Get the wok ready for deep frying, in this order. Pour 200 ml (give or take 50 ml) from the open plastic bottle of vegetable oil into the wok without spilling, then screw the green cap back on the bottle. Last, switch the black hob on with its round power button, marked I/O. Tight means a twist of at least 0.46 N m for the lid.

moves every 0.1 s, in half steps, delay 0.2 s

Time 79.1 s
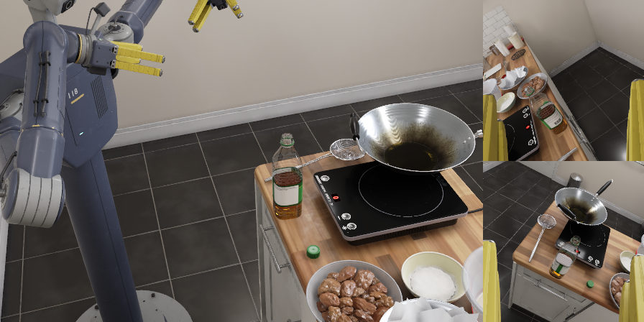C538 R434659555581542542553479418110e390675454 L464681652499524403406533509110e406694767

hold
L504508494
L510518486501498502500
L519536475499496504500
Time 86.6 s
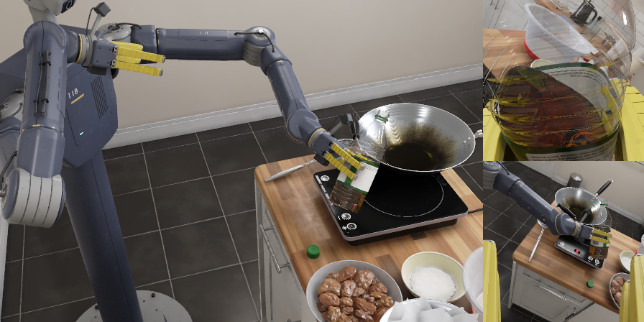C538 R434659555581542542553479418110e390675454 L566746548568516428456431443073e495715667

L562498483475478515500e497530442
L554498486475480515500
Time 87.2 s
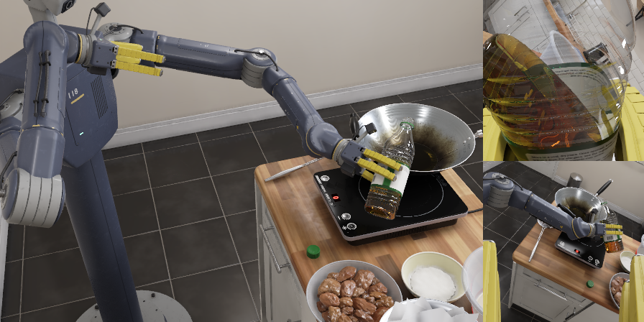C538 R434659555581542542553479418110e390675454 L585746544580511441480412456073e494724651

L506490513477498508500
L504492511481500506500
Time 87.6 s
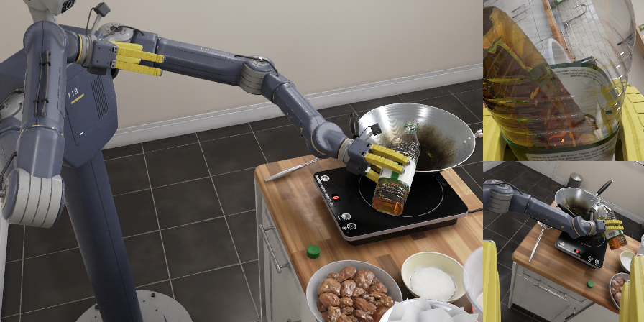C538 R434659555581542542553479418110e390675454 L587744546580507441488405472073e493729653

hold
L500496500498500501500
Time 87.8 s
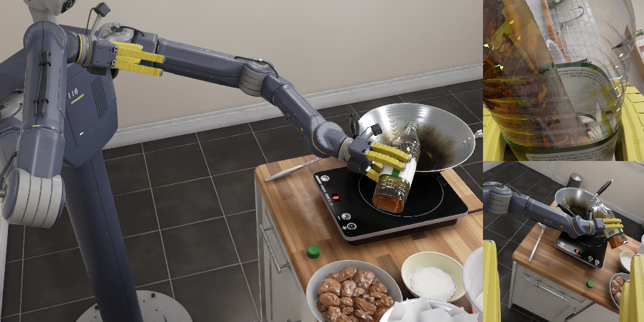C538 R434659555581542542553479418110e390675454 L588744546580506441490403476073e492730653

hold
hold
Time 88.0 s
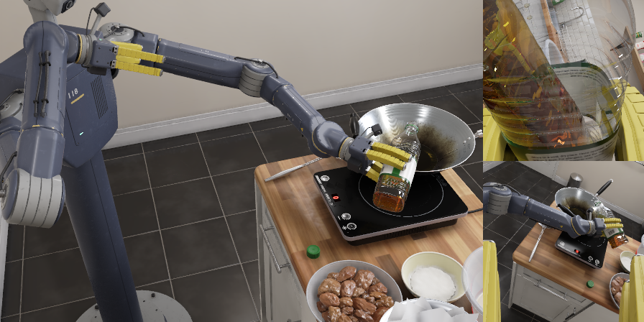C538 R434659555581542542553479418110e390675454 L588744546580506441491403477073e492731653

hold
hold
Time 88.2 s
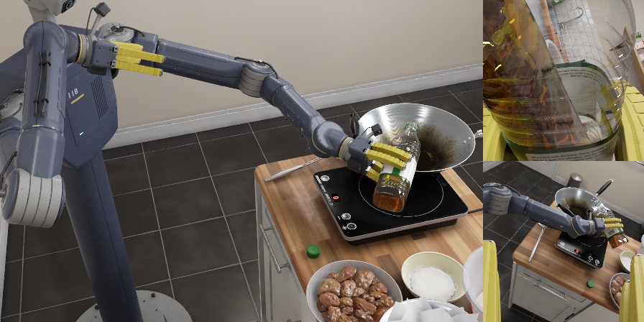C538 R434659555581542542553479418110e390675454 L588744546580506441490403478073e492731653

hold
hold
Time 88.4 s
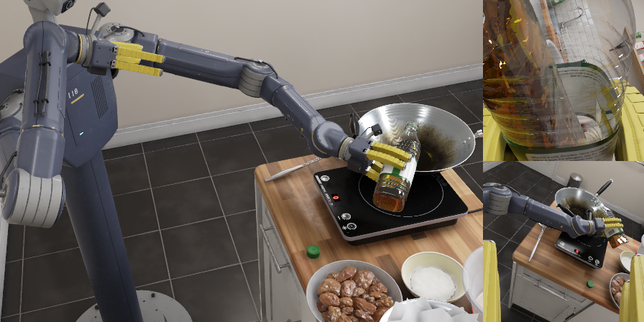C538 R434659555581542542553479418110e390675454 L588744546580506441490403478073e492731653

hold
hold
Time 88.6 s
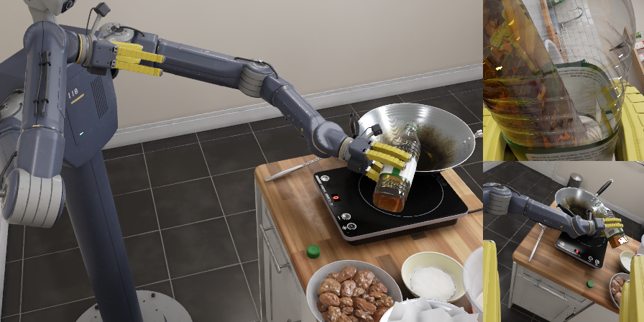C538 R434659555581542542553479418110e390675454 L588744546580506441490403478073e492731653

hold
hold
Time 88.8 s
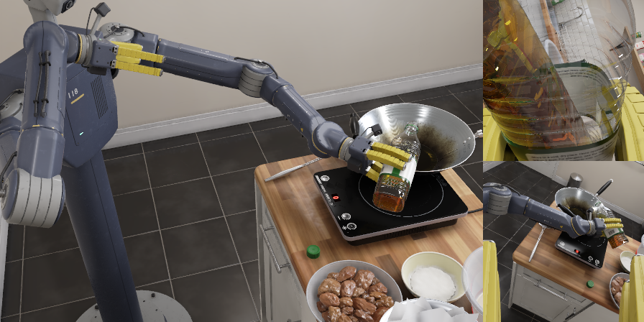C538 R434659555581542542553479418110e390675454 L588744546580506441490403478073e492731653

hold
hold
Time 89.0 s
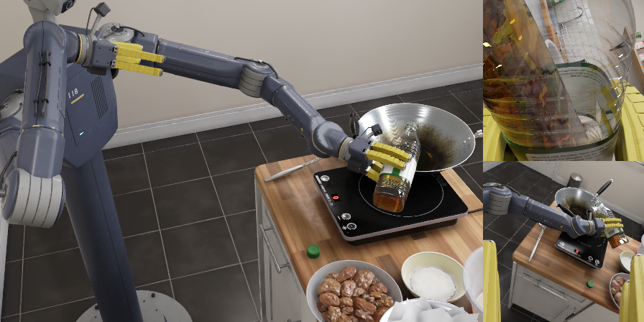C538 R434659555581542542553479418110e390675454 L588744546580506441490403478073e492731653

hold
hold
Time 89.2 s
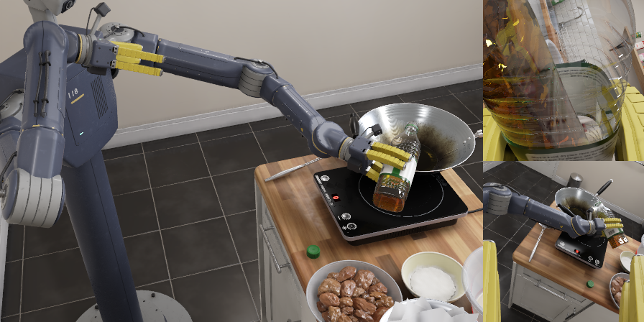C538 R434659555581542542553479418110e390675454 L588744546580506441490403478073e492731653

hold
hold
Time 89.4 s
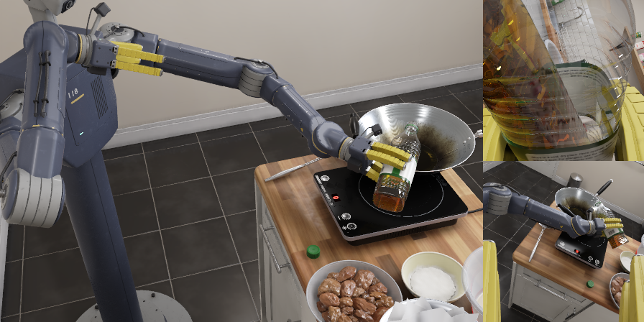C538 R434659555581542542553479418110e390675454 L588744546580506441490403478073e492731653

hold
hold
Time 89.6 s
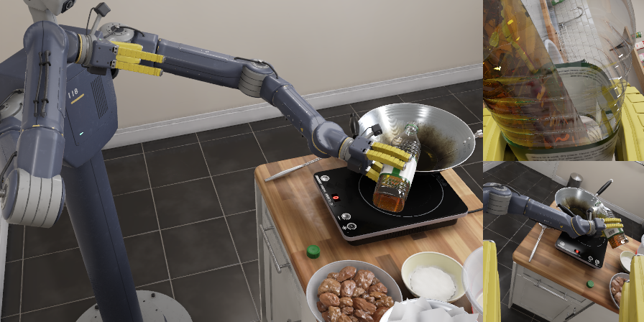C538 R434659555581542542553479418110e390675454 L588744546580506441490403478073e492731653

hold
hold
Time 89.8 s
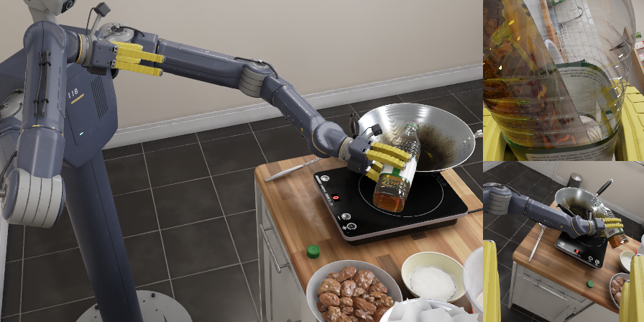C538 R434659555581542542553479418110e390675454 L588744546580506441490403478073e492731653

L498496501498500501500
L498494501495500504500
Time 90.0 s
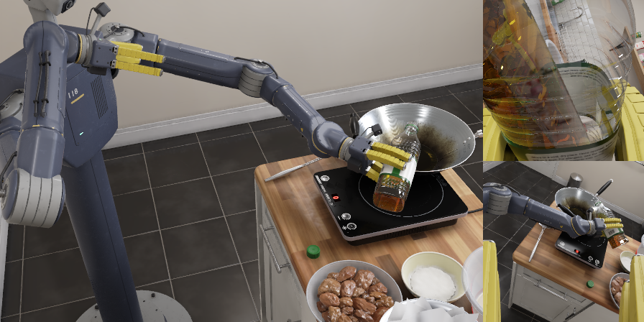C538 R434659555581542542553479418110e390675454 L588744546580506441490403478073e492731653

L500492500491500505500
L499490498489500504500
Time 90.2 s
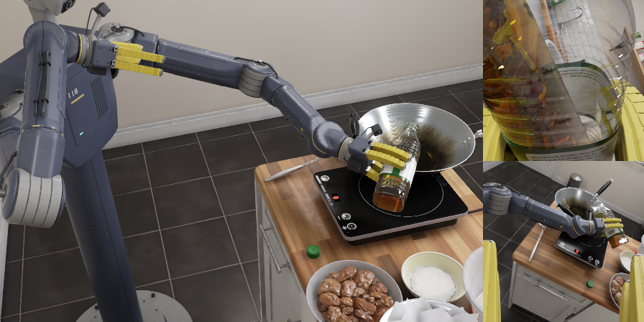C538 R434659555581542542553479418110e390675454 L588743546580505440491403479073e492731653

L499490496487500505500
L499488498485500507500
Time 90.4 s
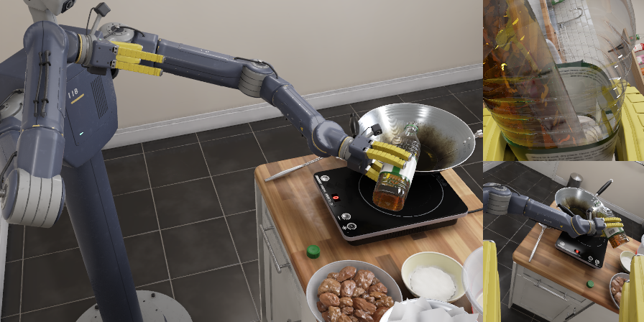C538 R434659555581542542553479418110e390675454 L588742546580505440493402482073e492732653

L499486498485500507500
L497486499485500505500
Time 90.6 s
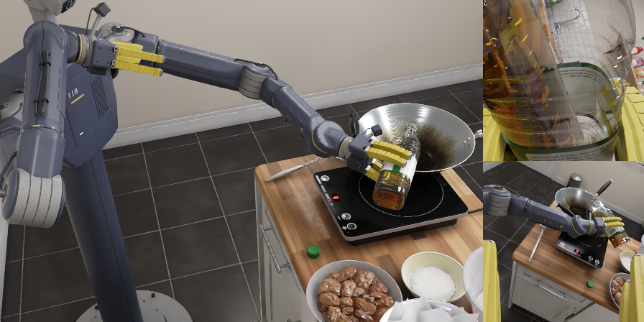C538 R434659555581542542553479418110e390675454 L587742546580503440495401487073e492733653

L497488499485500505500
L500488500485500505500
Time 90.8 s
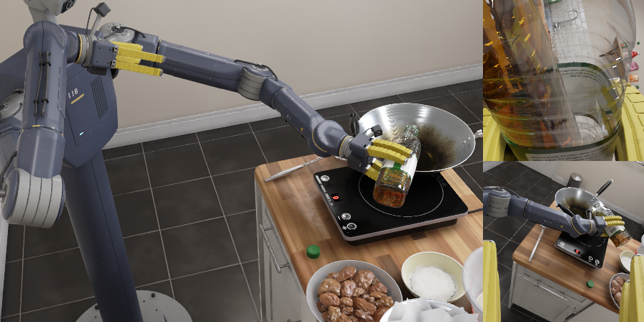C538 R434659555581542542553479418110e390675454 L587740546580502440497400493073e491735652

L499488498487500505500
L499492498491500505500
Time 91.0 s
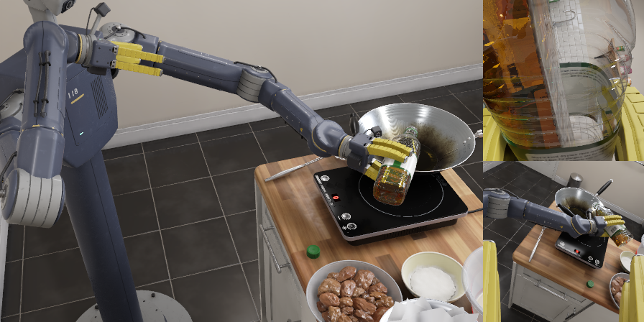C538 R434659555581542542553479418110e390675454 L587739546580500440499400499073e491737652

L499494498494500502500
L500494500498500501500
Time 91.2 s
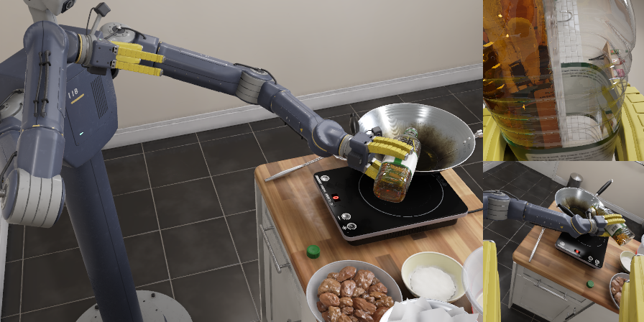C538 R434659555581542542553479418110e390675454 L587738545580499440502400504073e490738652

hold
hold
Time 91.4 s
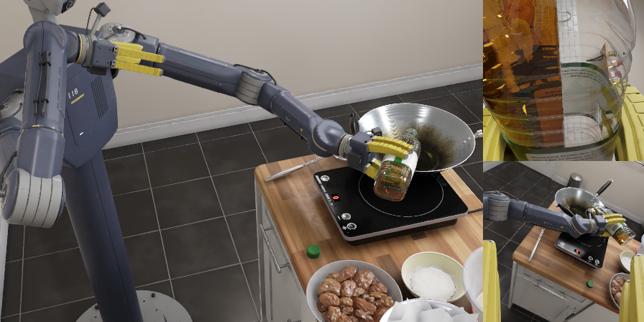C538 R434659555581542542553479418110e390675454 L587738545580498440502400506073e490738651

hold
hold
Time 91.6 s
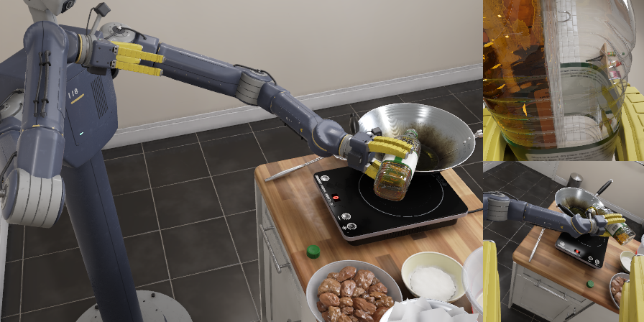C538 R434659555581542542553479418110e390675454 L587738545580498440502400506073e490738651

hold
hold
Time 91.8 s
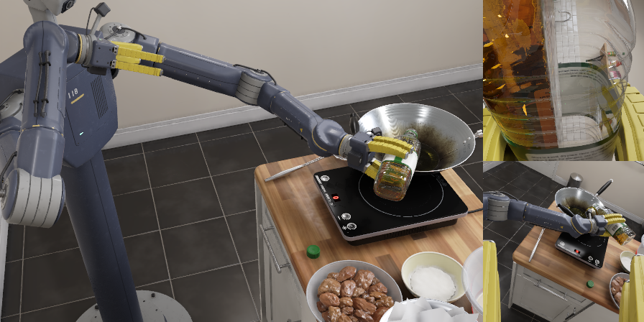C538 R434659555581542542553479418110e390675454 L587738545580498440502400506073e490738651

hold
hold
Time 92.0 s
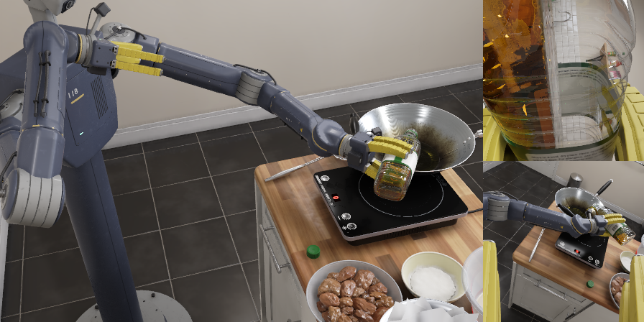C538 R434659555581542542553479418110e390675454 L587738545580498440502400506073e490738651

hold
hold
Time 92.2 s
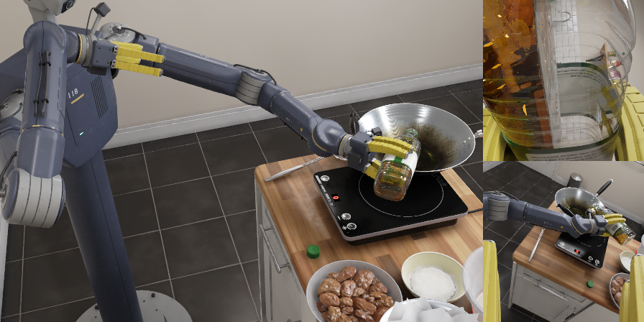C538 R434659555581542542553479418110e390675454 L587738545580498440502400506073e490738651

hold
hold
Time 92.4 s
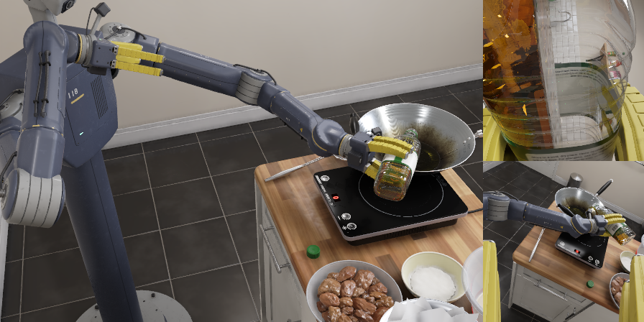C538 R434659555581542542553479418110e390675454 L587738545580498440502400506073e490738651

hold
hold
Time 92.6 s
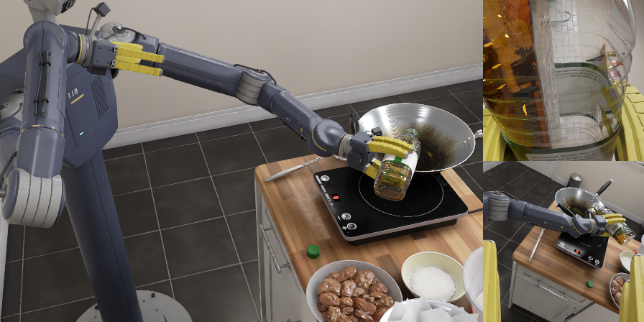C538 R434659555581542542553479418110e390675454 L587738545580498440502400506073e490738651

hold
hold
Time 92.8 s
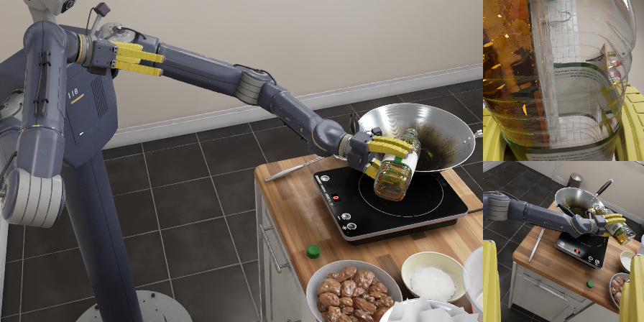C538 R434659555581542542553479418110e390675454 L587738545580498440502400506073e490738651

hold
hold
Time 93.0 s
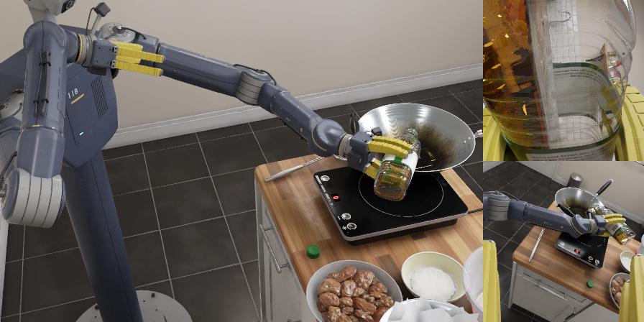C538 R434659555581542542553479418110e390675454 L587738545580498440502400506073e490738651

hold
hold
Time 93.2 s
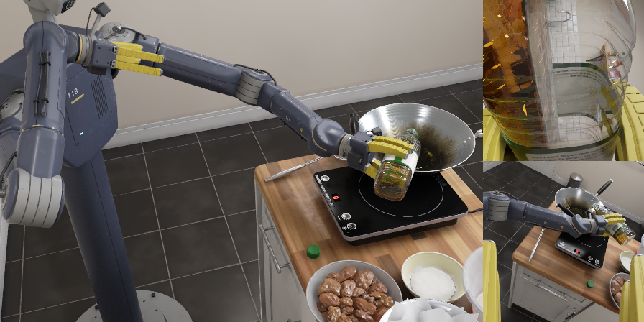C538 R434659555581542542553479418110e390675454 L587738545580498440502400506073e490738651

hold
L498500501502500499500
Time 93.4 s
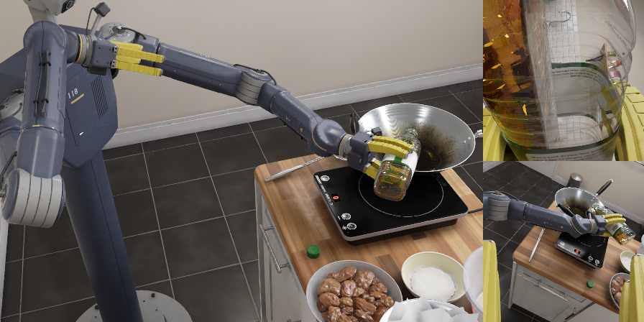C538 R434659555581542542553479418110e390675454 L587738545580498440502400506073e490738651

L498504501506500498500
L501506502511500496500
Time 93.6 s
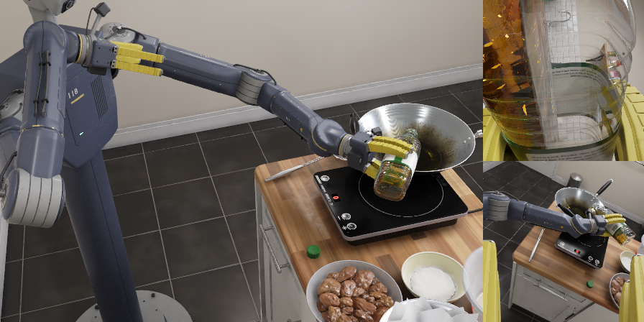C538 R434659555581542542553479418110e390675454 L587738545580498440502400506073e490738652

L503510501517500494500
L501514502523500492500
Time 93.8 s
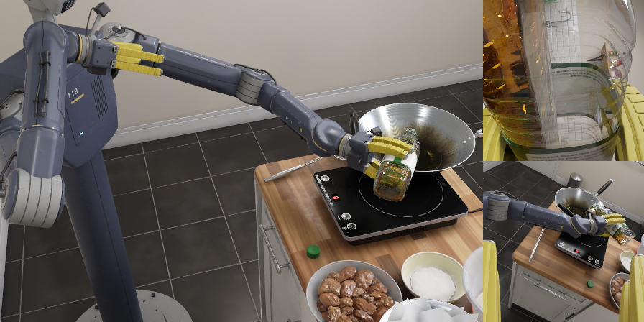C538 R434659555581542542553479418110e390675454 L587738545580499440501400503073e490737652

L501516502526500489500
L501516502528500488500
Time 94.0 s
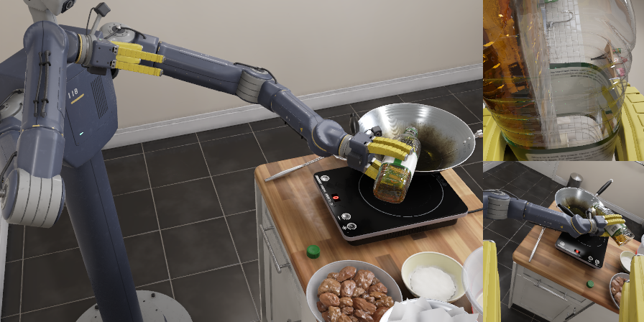C538 R434659555581542542553479418110e390675454 L587740546580501440498400496073e491735652

L499518496530500490500
L496514493532500489500e510460492
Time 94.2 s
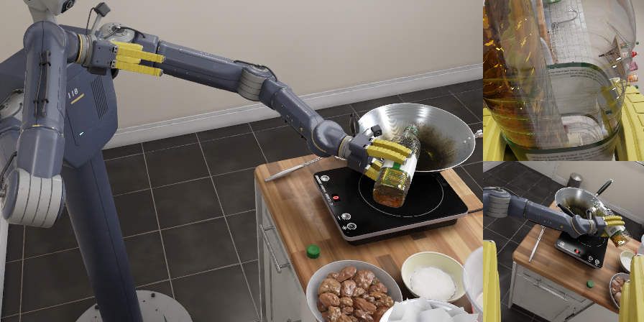C538 R434659555581542542553479418110e390675454 L587742546580504440493401485073e492732653

L490512489532502487500e509460495
L484510491532504487500e508462499
